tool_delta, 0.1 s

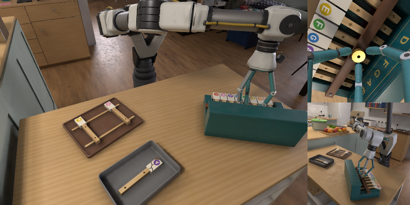R 346 462 522, -3 98 -19, -15 -19 -97, 33, tips 0 -23 199, 20 11 199, -20 11 199. Base. Camera 536, 0 65 76, 100 0 0

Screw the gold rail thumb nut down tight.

R500500501500500417501t500501500i500500500m500500500 B500500500
